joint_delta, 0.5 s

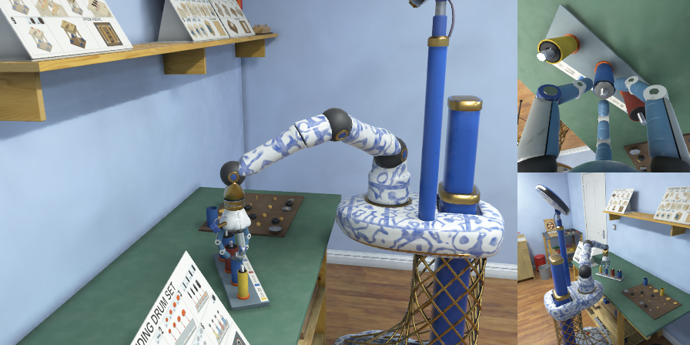R joints -64 60 -40 70 39 63 73, 487 396 110, 0 0 -100, 62 -79 0, 35, tips 0 -26 146, 22 13 147, -22 13 147. Torso joints 532. Base. Camera 43 1728 772, 26 -93 -28, -97 -26 -3

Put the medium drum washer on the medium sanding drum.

R498475494514490511496505t500498500i502501500m497501500 B500500500
